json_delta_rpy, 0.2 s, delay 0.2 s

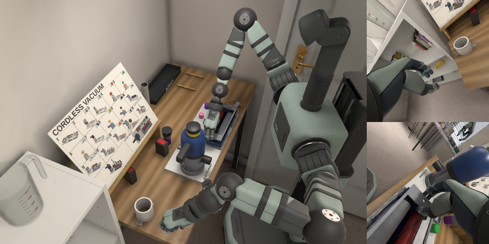R 356 -148 72, 1 1 -100, 42 91 1, 27, tips 13 19 104, 20 59 105, 5 58 105, -8 36 47. L 512 340 201, -1 -1 -100, -100 0 1, 26, tips 13 -20 105, 20 -58 106, 6 -58 105, -9 -34 55. Base. Camera 489 776 1092, -1 -70 -71, -100 1 0

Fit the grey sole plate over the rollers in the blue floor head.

{"right": {"position": {"x": -0.4, "y": -0.2, "z": -9.6}, "grip": 0.15}}
